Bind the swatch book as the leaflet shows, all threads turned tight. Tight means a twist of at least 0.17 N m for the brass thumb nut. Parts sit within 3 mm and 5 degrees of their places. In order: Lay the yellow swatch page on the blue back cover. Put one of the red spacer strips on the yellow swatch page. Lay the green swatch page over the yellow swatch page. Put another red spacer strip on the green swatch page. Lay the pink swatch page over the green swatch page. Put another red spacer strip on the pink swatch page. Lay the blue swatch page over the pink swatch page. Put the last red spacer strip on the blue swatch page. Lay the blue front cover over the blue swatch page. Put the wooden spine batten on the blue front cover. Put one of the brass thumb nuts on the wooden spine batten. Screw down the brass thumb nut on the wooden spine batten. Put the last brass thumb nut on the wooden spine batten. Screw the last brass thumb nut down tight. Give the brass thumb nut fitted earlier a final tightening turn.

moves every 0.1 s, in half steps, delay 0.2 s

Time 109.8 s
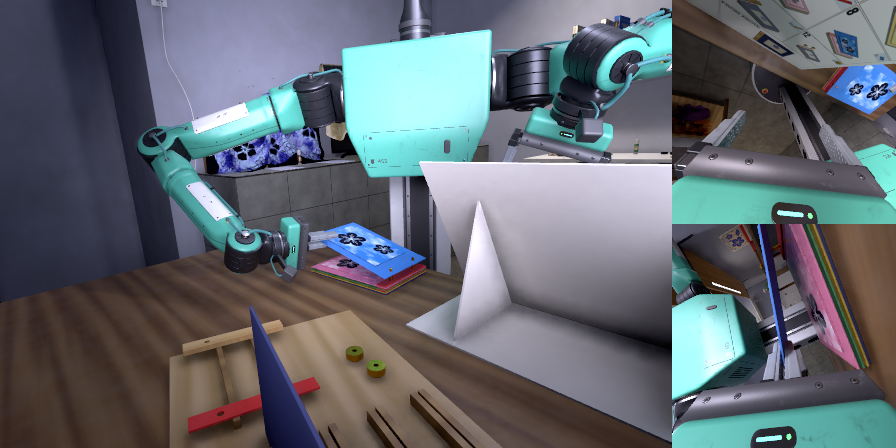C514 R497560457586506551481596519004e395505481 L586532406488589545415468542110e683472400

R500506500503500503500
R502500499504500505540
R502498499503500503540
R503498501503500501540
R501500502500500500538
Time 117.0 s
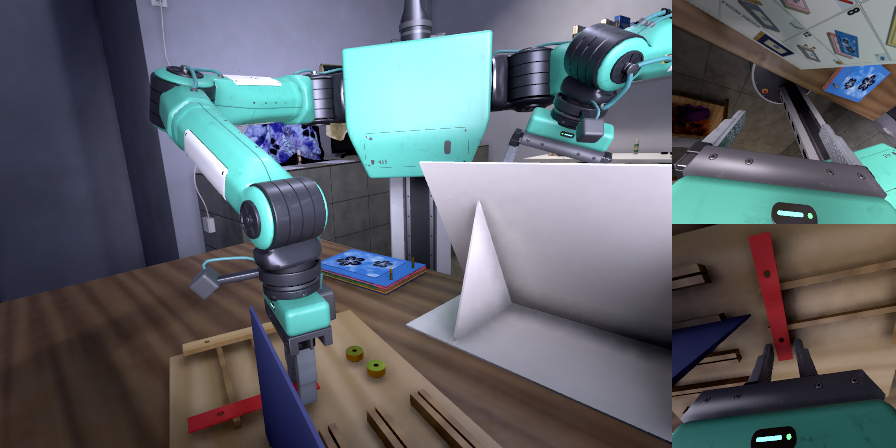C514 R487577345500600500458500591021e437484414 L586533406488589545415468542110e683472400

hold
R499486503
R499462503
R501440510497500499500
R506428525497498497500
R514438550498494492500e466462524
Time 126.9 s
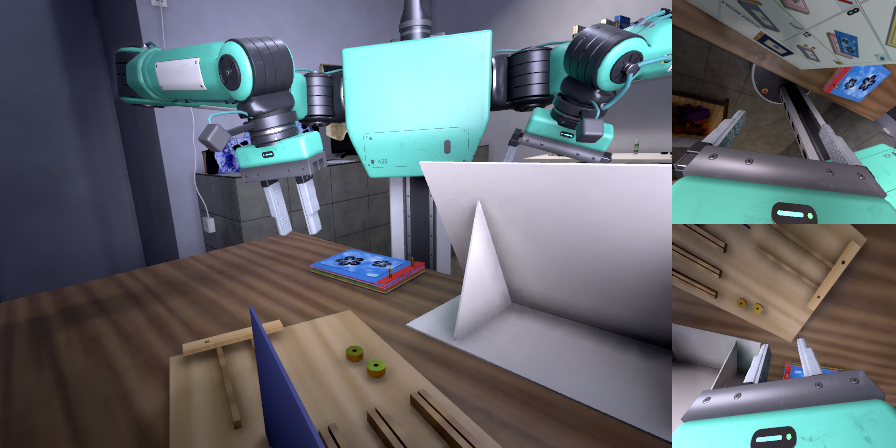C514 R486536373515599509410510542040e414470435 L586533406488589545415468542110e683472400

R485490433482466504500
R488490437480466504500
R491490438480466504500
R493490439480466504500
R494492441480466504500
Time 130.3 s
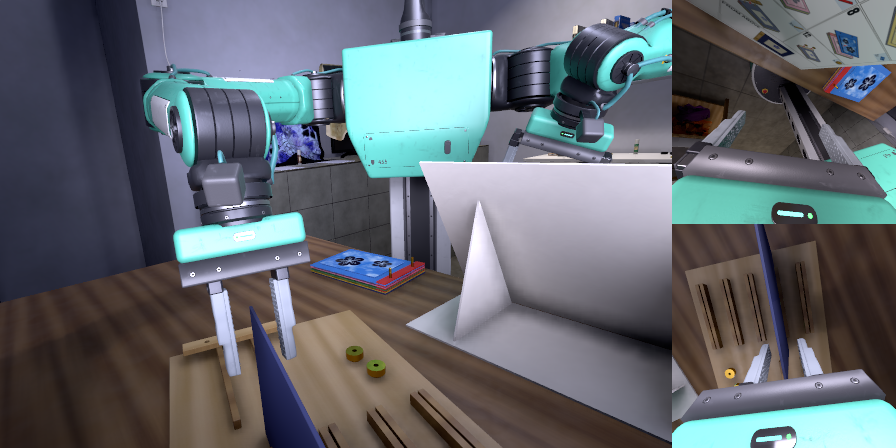C514 R482553323511597476409500459040e433483417 L586533406488589545415468542110e683472400

hold
hold
R499496503
R499486503
R499474503
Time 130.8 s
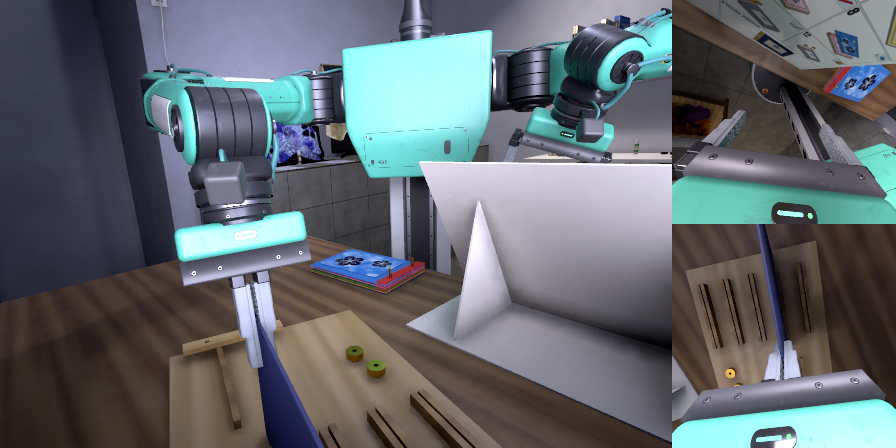C514 R482553323511597477409500459002e433483417 L586533406488589545415468541110e683472400

R499470503
R499476503
R499484503
hold
hold
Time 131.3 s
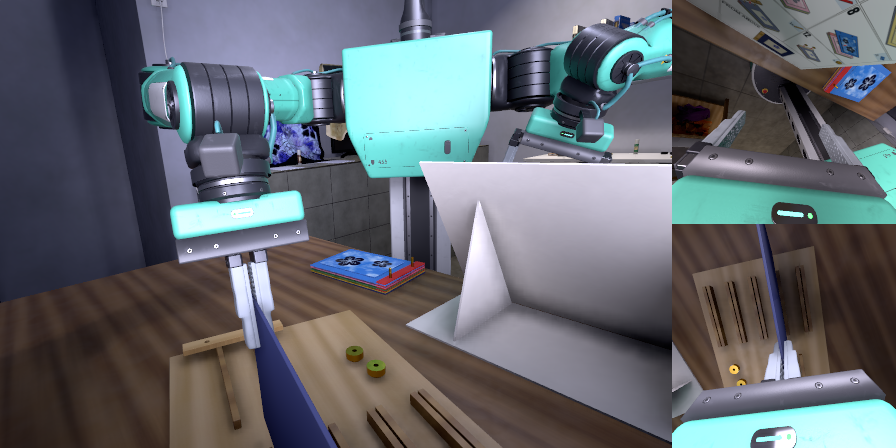C514 R482548323511597477409500459002e433481417 L586533406488589545415468542110e683472400

hold
R490486526
R476476552
R462472577
R456480592e428484565
R454484599e430480570
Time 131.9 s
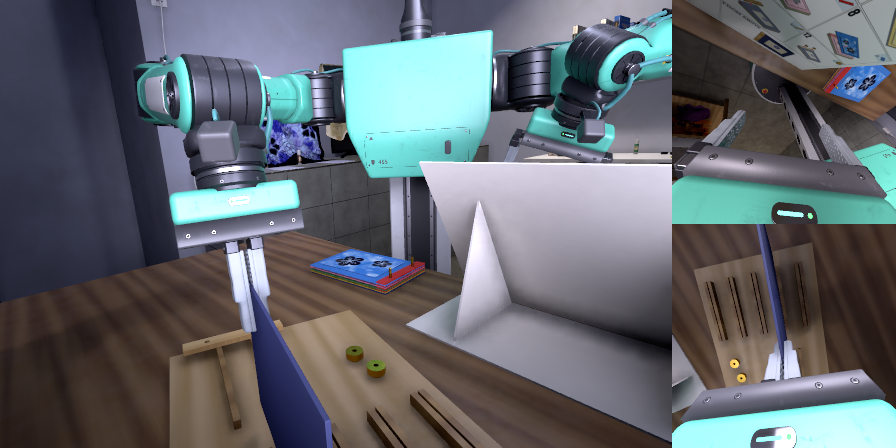C514 R480545328510597476409500459002e428479421 L587533406488588545415468541110e683472400

R454486599500500500500e431486579
R456486598
R456484598
R454486601
R457484602501500497500
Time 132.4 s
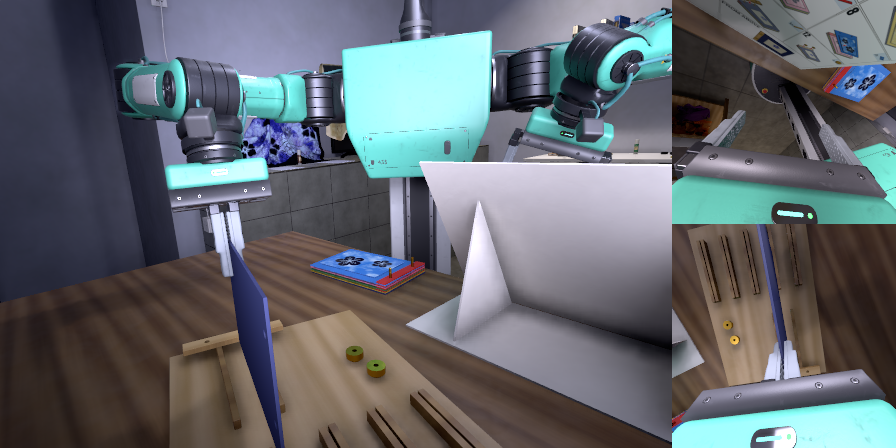C514 R468541353511596476409500459002e409475441 L586532406488589545415468541110e683472400

R478484602510500491500
R499484601519500486500e472498563
R522484588523500480500e484496541
R536484573526500475500e491500524
R542486566529500474500
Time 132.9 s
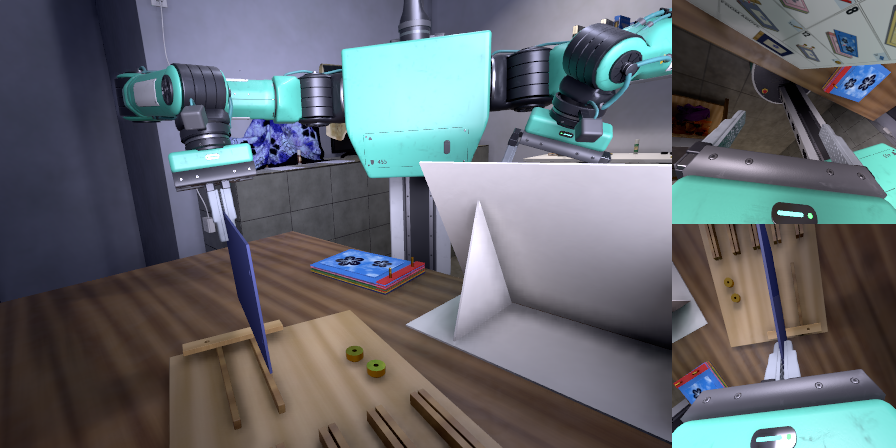C514 R462537382518597484409510460002e396474465 L586532406488589545415468542110e683472400

R542486566529500474500
R542488566527500473500
R539490570527500473500
R537494570526500471500
R534496569524502471500
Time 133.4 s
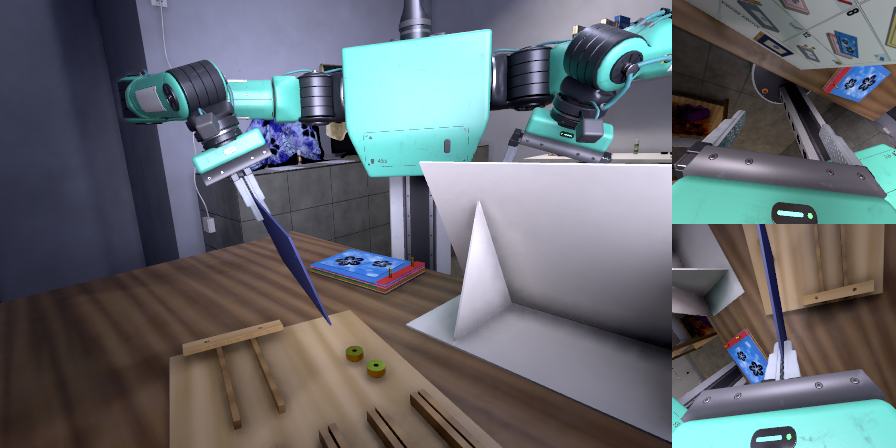C514 R472534399541591508415541467002e394477470 L586533406488589545415468542110e683472400

R533500569524500471500
R531502572524500471500e494516527
R528506575524500471500e493514532
R526508574524498471500
R524512574524498471500
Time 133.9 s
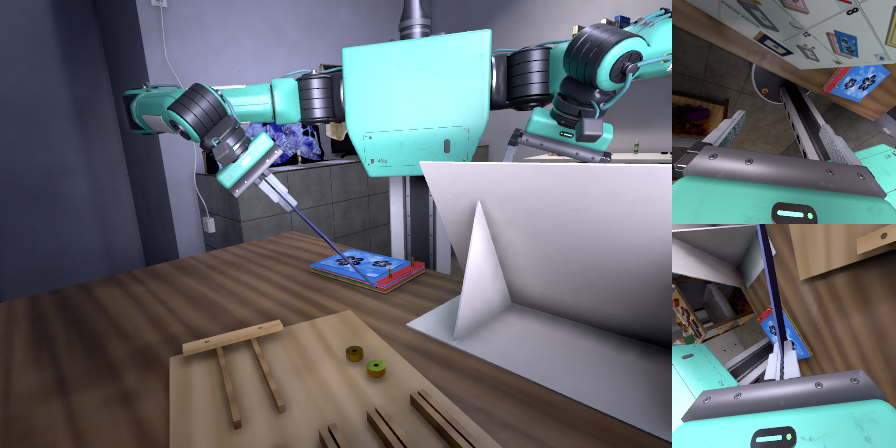C514 R481534416561575525428566479002e392481477 L586532406488589545415468542110e683472400

R522516575524498471500
R518520576522496470500
R516520577522496470500
R514522577522496470500
R512524578522496470500
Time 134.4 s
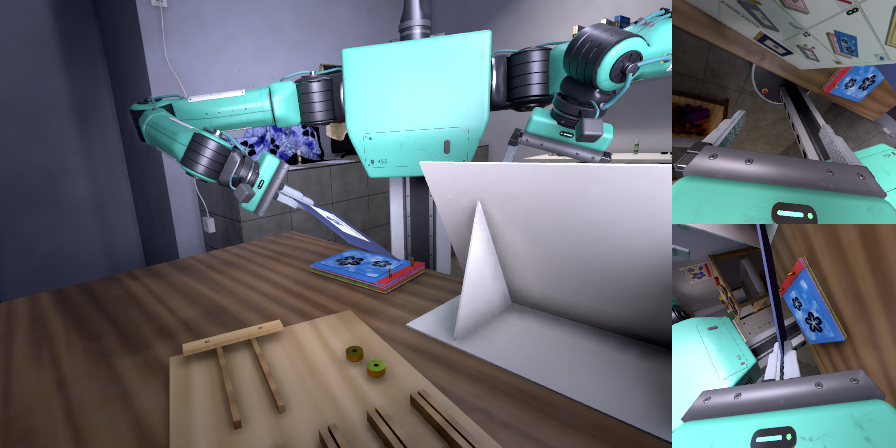C514 R487538438579546541451587496002e391488488 L586532406488589545415468541110e683472400

R512526576523496472500
R510528572521496472500e503522510
R507534561518496477500e504522499
R504538547514496483500
R505538528507498489500
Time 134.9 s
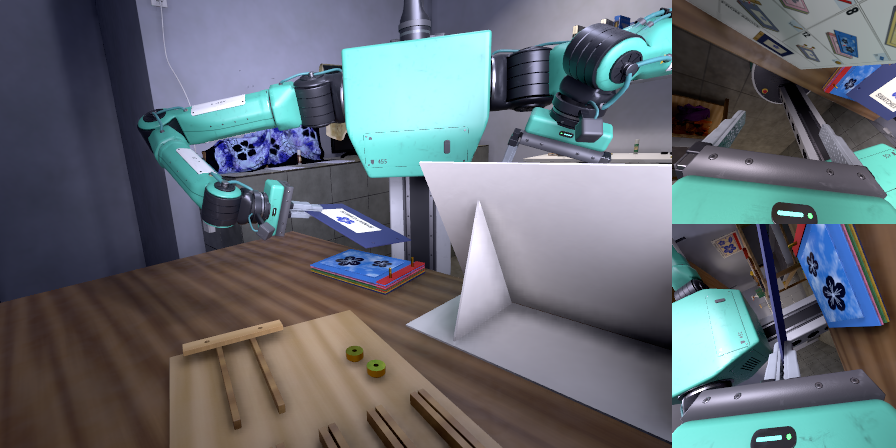C514 R490545458585515550475596514002e391494493 L586532406488589545415468542110e683472400

R502536512503498495500
R502524506
R501512502
R503504501
hold
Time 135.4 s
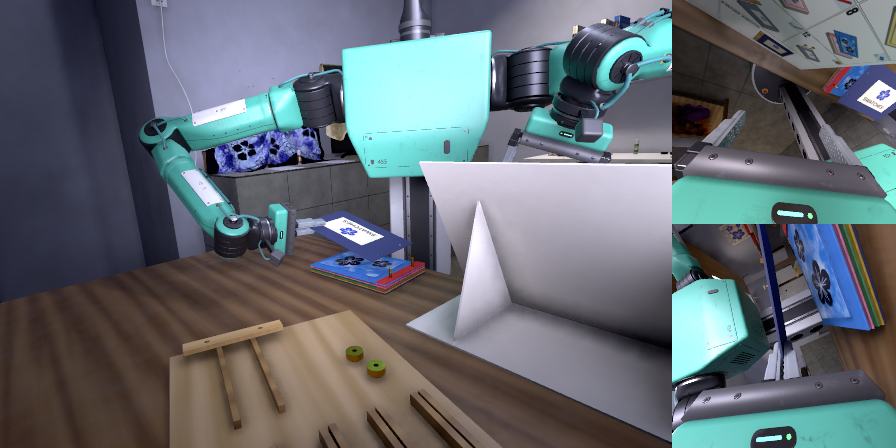C514 R491554463585506552482597519002e392499491 L586532406488589545415468541110e683472400

hold
R501498502
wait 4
R503500501
hold
hold
hold
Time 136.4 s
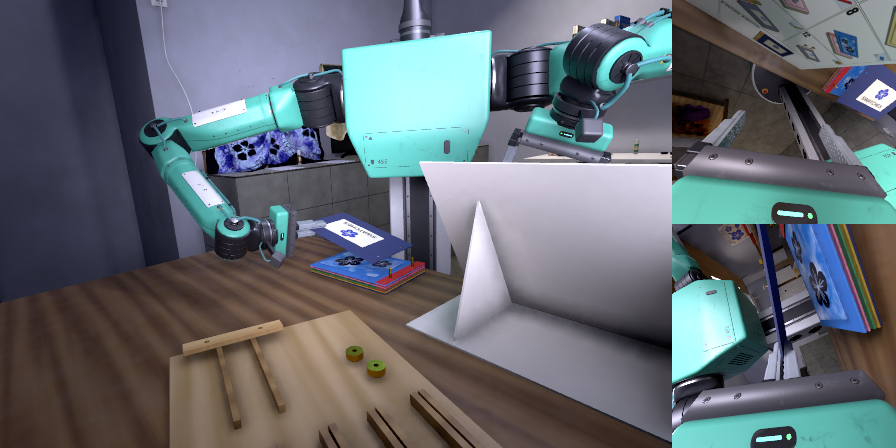C514 R491555463585507552481597518002e392499490 L586532406488589545415468542110e683472400

R510500493
R518504484502502499500
R521506479503502501500
R519506479
R516506484
R513510489502500499500
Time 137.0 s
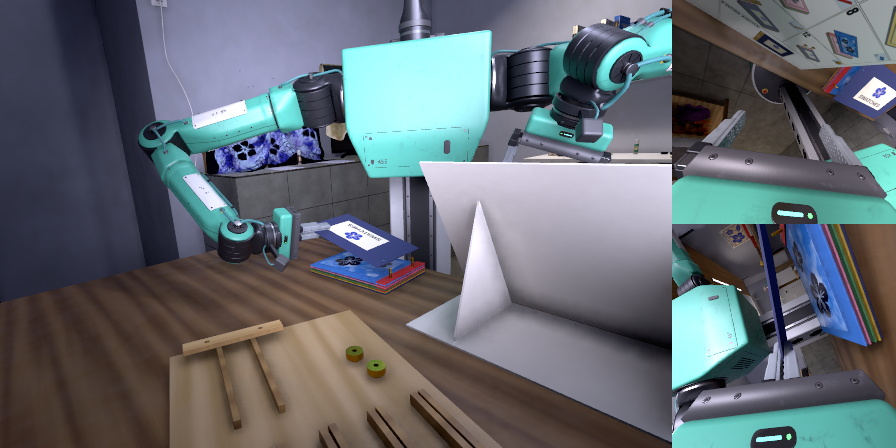C514 R494556459585506552481596520002e393502485 L586533406488589545415468541110e683472400

R507510496
R502510499500500500500
R501510502
R501508502
R501504502
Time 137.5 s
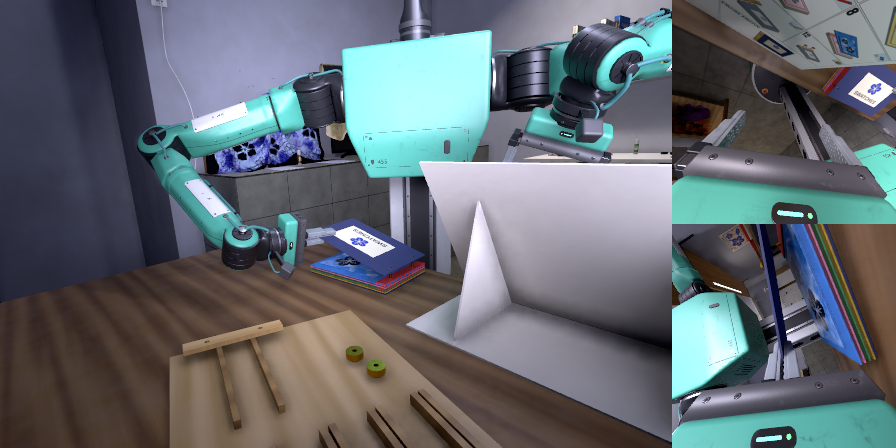C514 R496559457585506552481596520002e394504482 L586532406488589545415468542110e683472400

hold
R501500502
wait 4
R501500502
R499502503
R499508503
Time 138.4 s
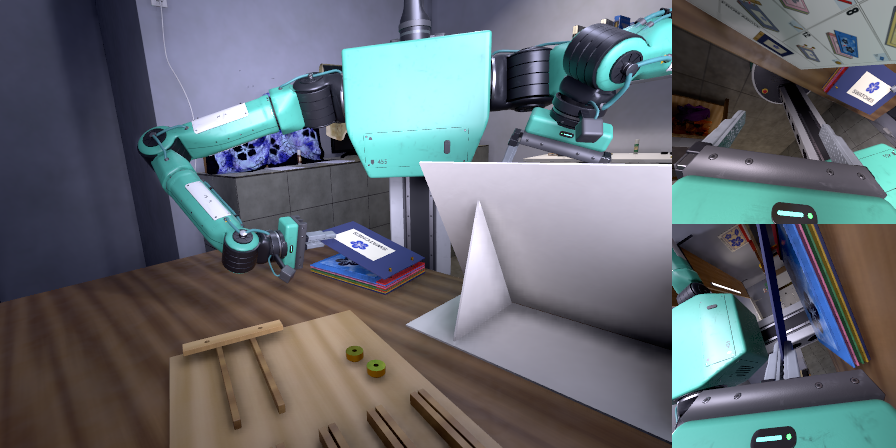C514 R496560457585506552481596520002e394505482 L586532406488589545415468542110e683472400

R501510502
R501506502
hold
hold
R501490502
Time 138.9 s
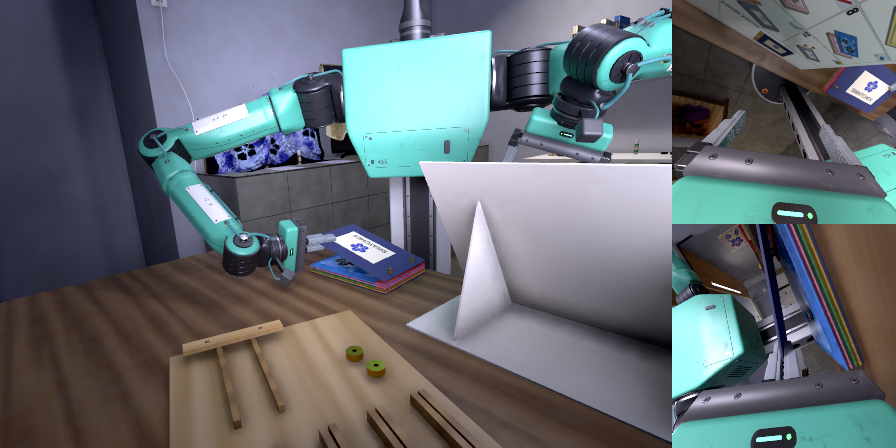C514 R496562457585506552481596520002e395505482 L586532406488589545415468542110e683472400

R499480503
R499474503
R499474503e496484501
R496476508
R491482511
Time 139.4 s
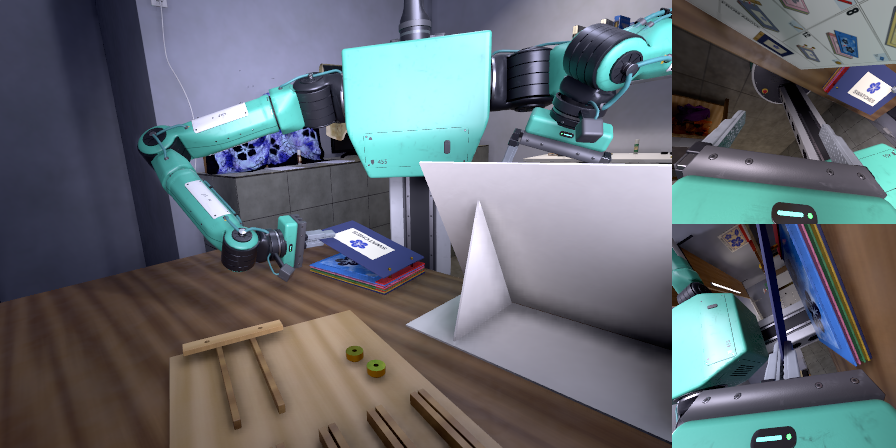C514 R496558457585507552480596520002e394503483 L586532406488589545415468542110e683472400

R485488517
R481492521
R481494521
R483496518
R489498512
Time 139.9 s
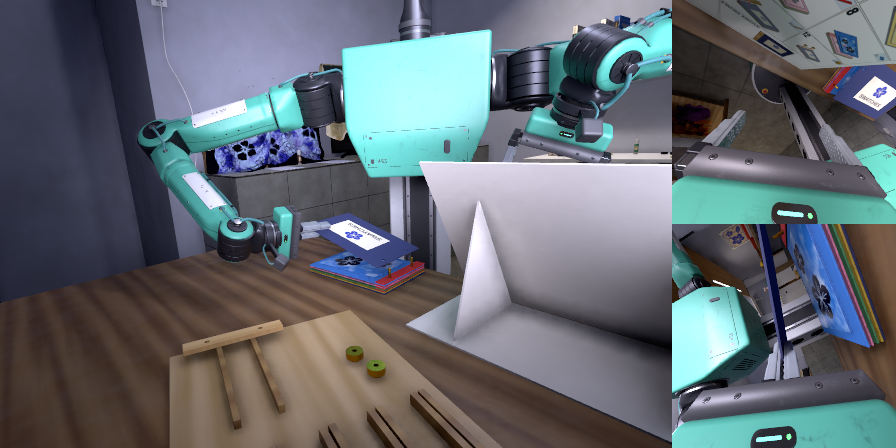C514 R492555461585506552481596520002e392499489 L586532406488589545415468542110e683472400

R494498508
hold
hold
hold
hold
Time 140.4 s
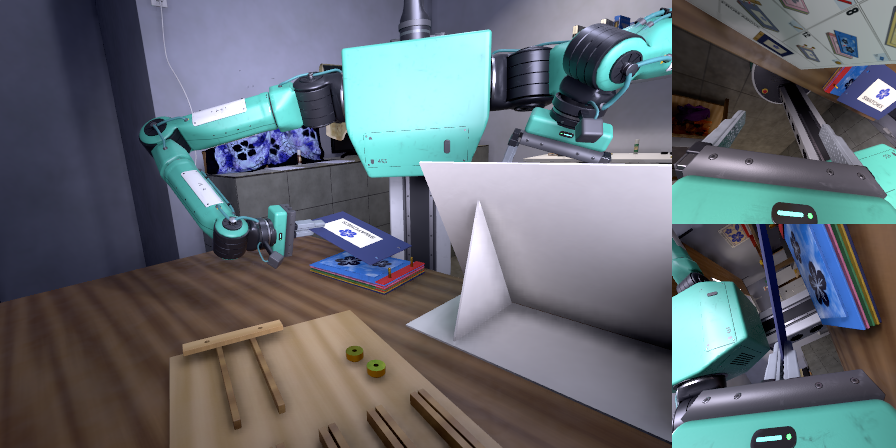C514 R490554463585506552481596520002e392498491 L586532406488589545415468542110e683472400

hold
R510502493
R518506484
R521510481497500499500
R520510483
R517510486
R513510489
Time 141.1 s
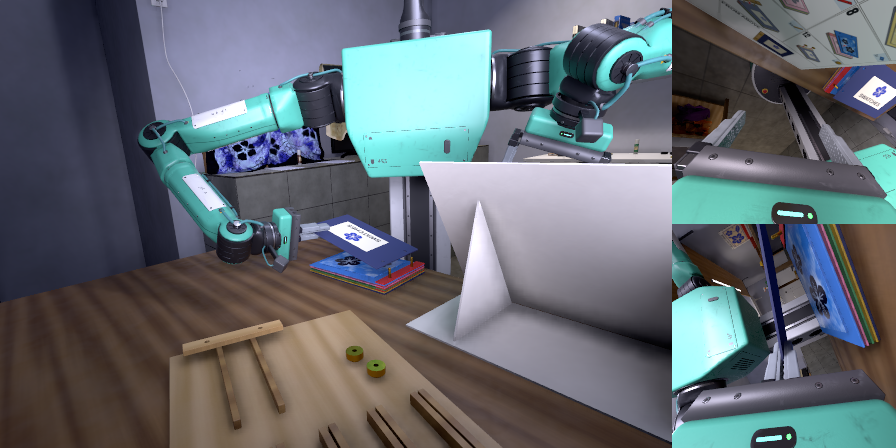C514 R494556459585506552481596519002e393501486 L586533406488589545415468542110e683472400

R507510496
R502510499
R501510502
R501510502
hold
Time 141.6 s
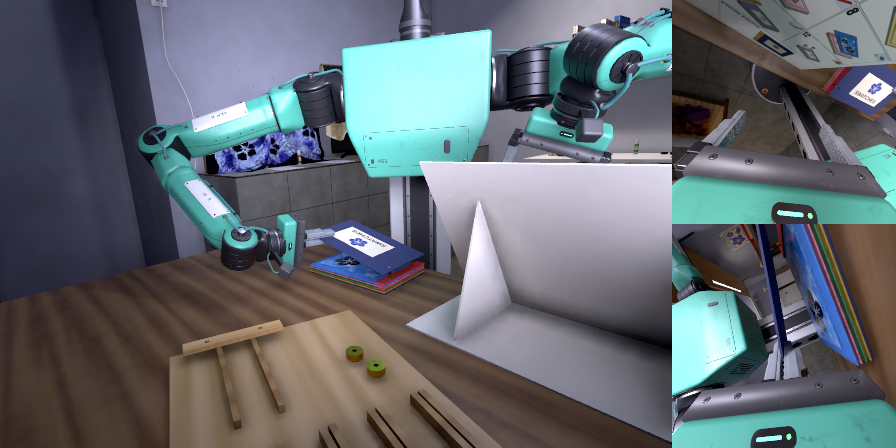C514 R496559457585506552482596519002e394504483 L586532406488589545415468542110e683472400

R501502502
hold
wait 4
R501500502
R501504502
R501508502
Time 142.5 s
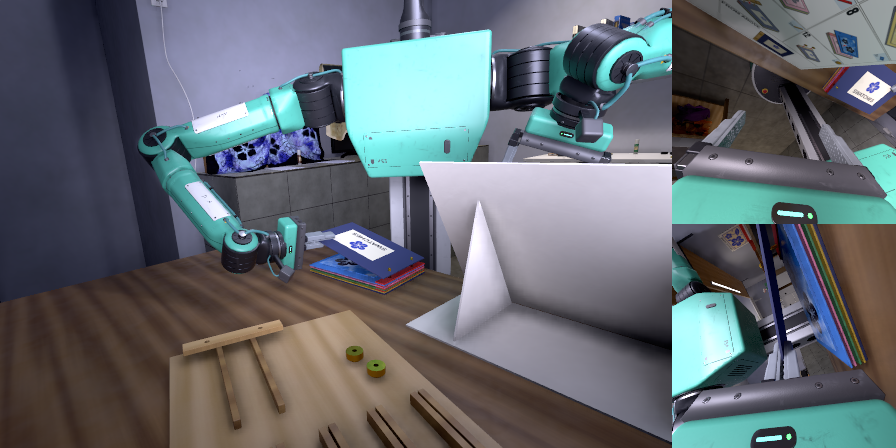C514 R496561457585506552481596519002e394504482 L586532406488589545415468542110e683472400

R501510502
hold
hold
hold
R501500502498500501540
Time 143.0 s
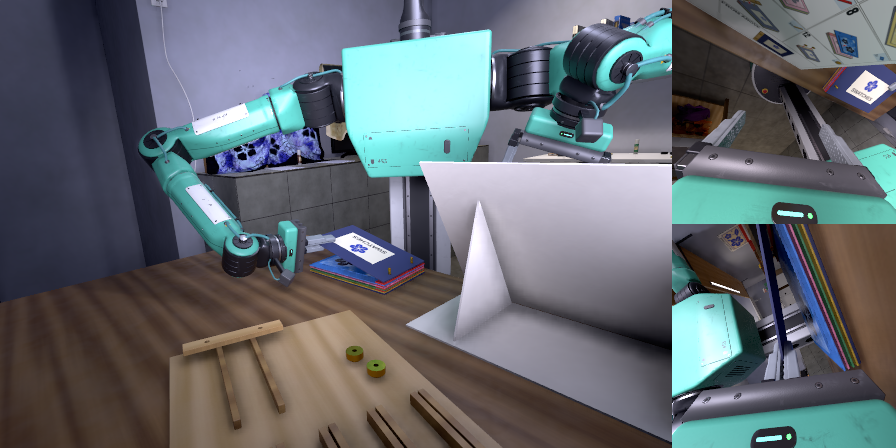C514 R496562457585506552481596519002e395505482 L586532406488589545415468542110e683472400

R501500502500500500540
R501498502500500500540
R501498502500500500521
hold
hold
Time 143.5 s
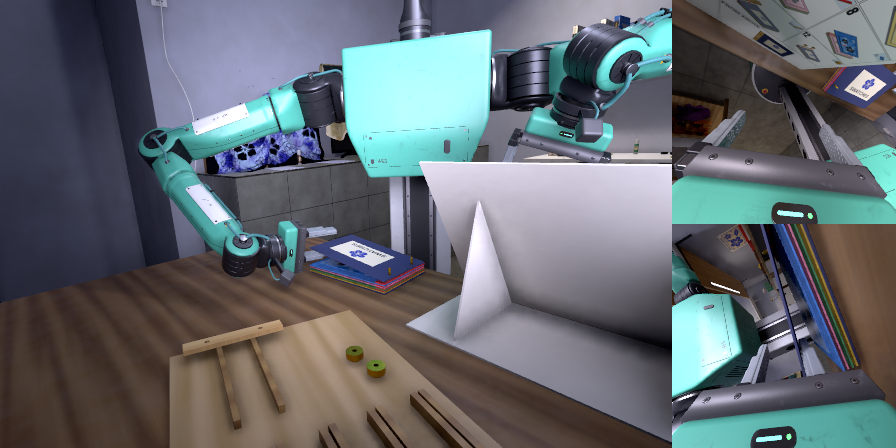C514 R496563457585507552481596519060e395505482 L586532406488589545415468542110e683472400

R489498506
R471498513
R456500520
R452500521e491478526
R455490518
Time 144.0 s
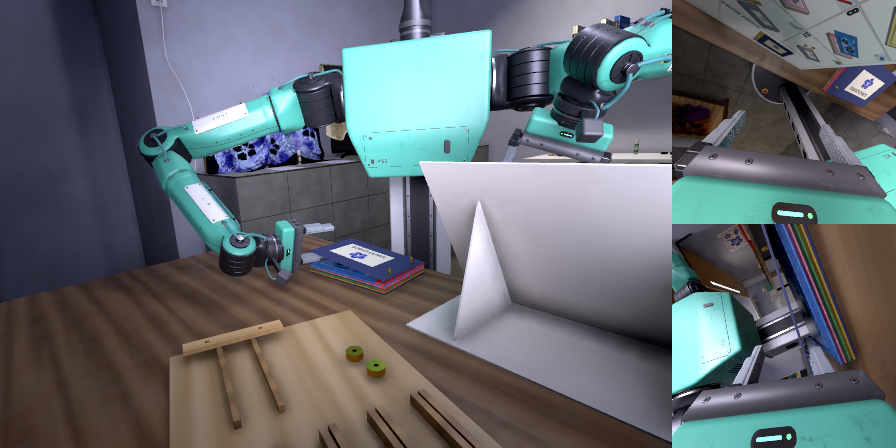C514 R492562459585507551481596519060e393503486 L586533406488589545415468542110e683472400

R461472515
R474450510501500504474
R489426499501502508500
R491432486500506515500
R484464476502512525500
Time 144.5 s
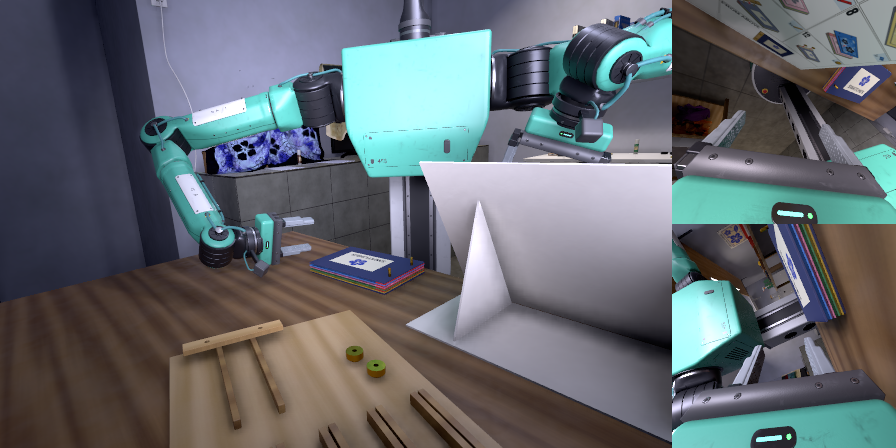C514 R482555462586508551479596519043e391494496 L586532406488589545415468541110e683472400

R478492469503516530500
R477504467504518532500
R476506466504518532500
R476504466502518533500
R476506466502518533500
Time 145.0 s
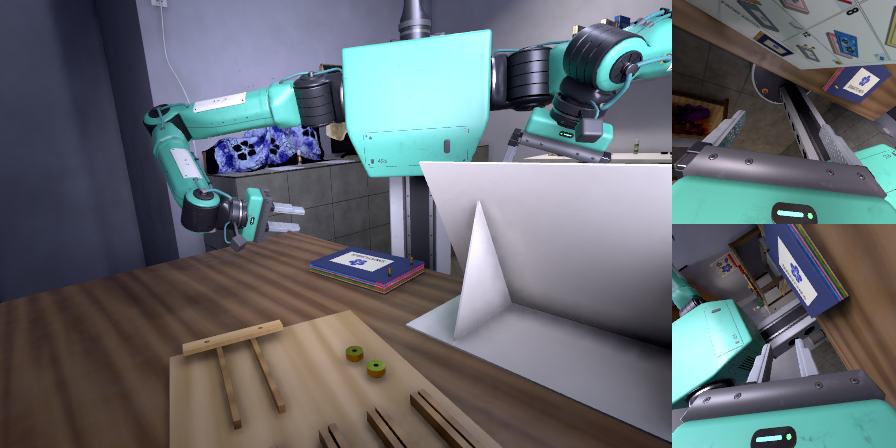C514 R478549456587526542462589525034e390489503 L586532406488589545415468542110e683472400

R476506464502518533500
R477506461502520533500
R477504461502520533500
R477504461502520533500
R478506457502520533500
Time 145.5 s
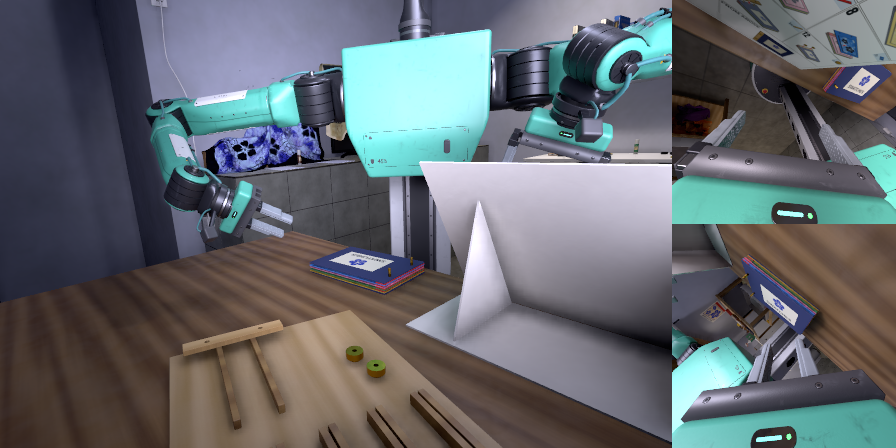C514 R470551444580553527440572536034e390485507 L586532406488589545415468542110e683472400

R479506454501520531500
R480506450500520532500
R479504448500522532500
R481504445500522532500e499494463
R484506444501522531500e499492452
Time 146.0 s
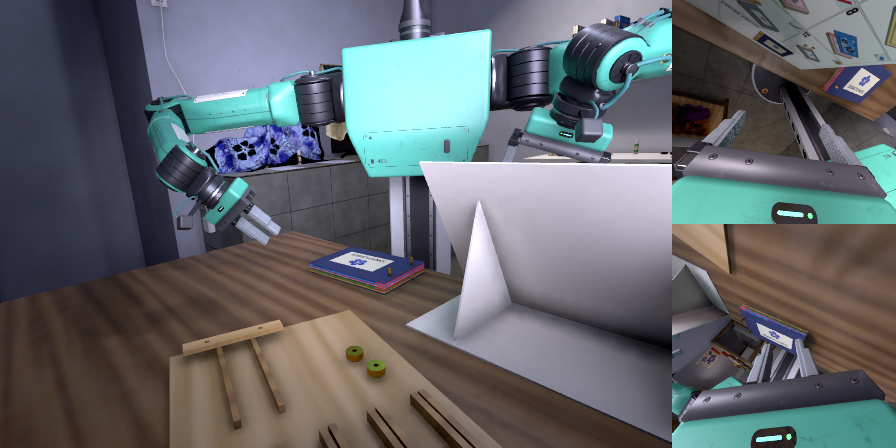C514 R464553432565575515430551549034e390484503 L586532406488589545415468542110e683472400

R485506440501522531500
R486506437501524529500
R487506433501526529500
R490506430501526529500
R492506427501524529500
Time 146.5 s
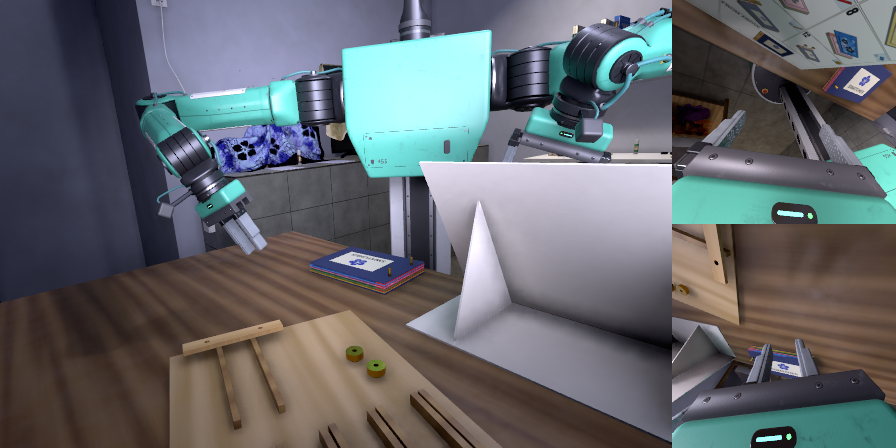C514 R459555415544590504431531565034e390483489 L586532406488589545415468542110e683472400

R493506425500526527500
R494506422502526527500e520488412
R496506422502526527500
R497504419502528527500
R498512421504526526500
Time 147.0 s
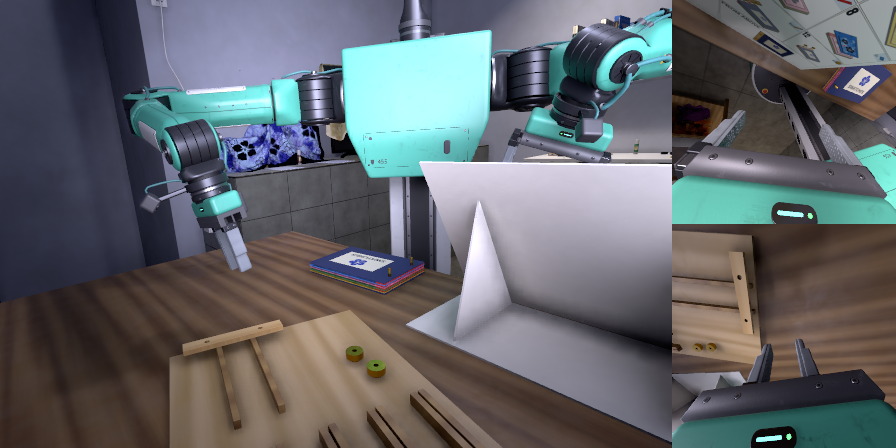C514 R457557395520598499442513580034e395481467 L586533406488589545415468542110e683472400

R498524429503522522500
R499534450501516516500
R499538477501510508500
R500532494
R500520500
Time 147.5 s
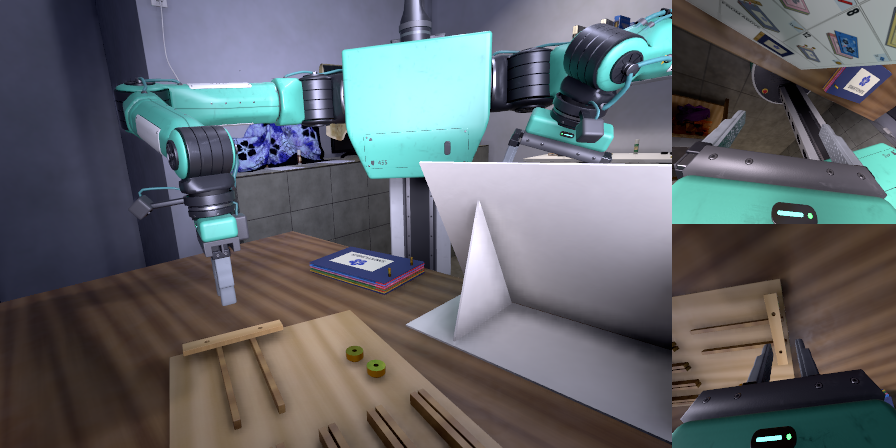C514 R456563377501600500458500591034e403483449 L586533406488589545415468542110e683472400

R501508502
R501502502
hold
hold
hold
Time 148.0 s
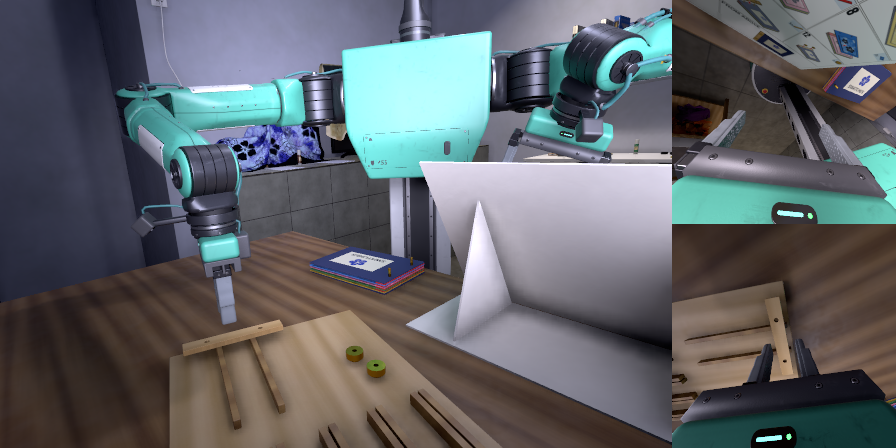C514 R456567377500600500458500591034e404484448 L586532406488589545415468541110e683472400

R504508501
R510520499
R512526498
R510524499
R506522500
R502518499
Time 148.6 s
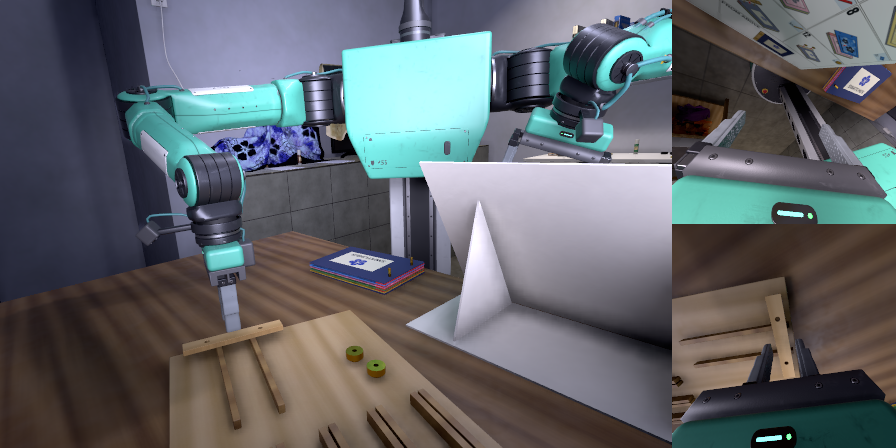C514 R458571376500600500458500591034e405486447 L586533406488589545415468541110e683472400

R501516502
R501516502
R501510502
hold
hold
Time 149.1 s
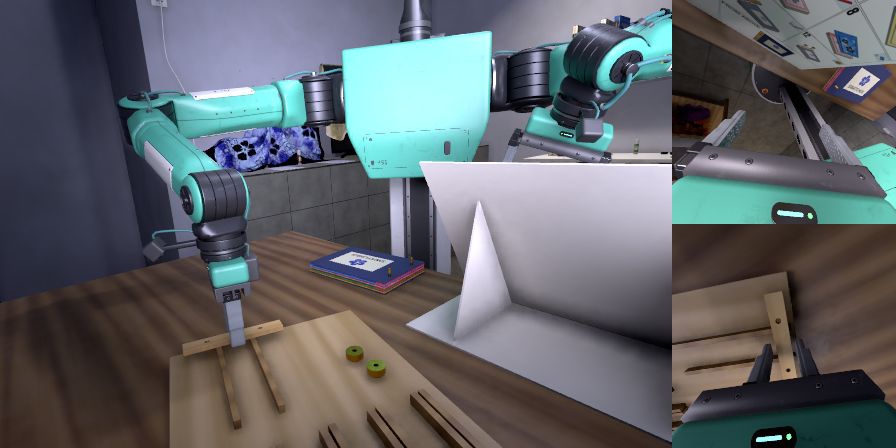C514 R459577376500600500458500591034e406489445 L586533406488589545415468542110e683472400

R501498502500500500466
hold
hold
hold
R499484503e501490497
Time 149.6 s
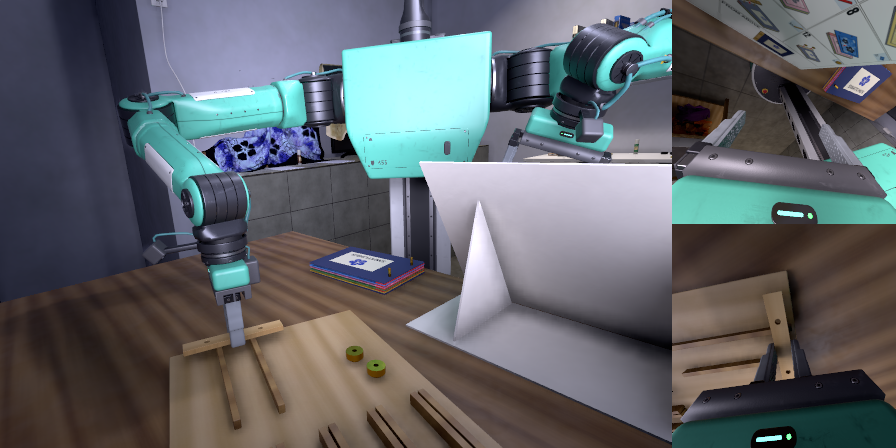C514 R459577376500600500458500591021e406489445 L586533406488589545415468542110e683472400

R499460503e498478501
R505438509499500498500e492472509
R515428520499498496500e490472514
R530438541498492492500e483480526
R550468566496486487500e481494533
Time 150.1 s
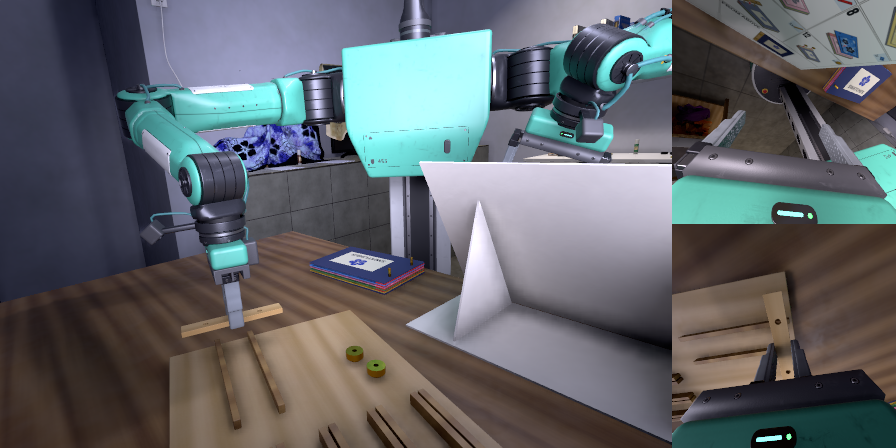C514 R460566378502600499458501591021e404483448 L586533406488589545415468542110e683472400

R564494583493484485500e479504538
R569504585493484483500
R572506582493484485500
R577506576494484489500
R582504573496484493500
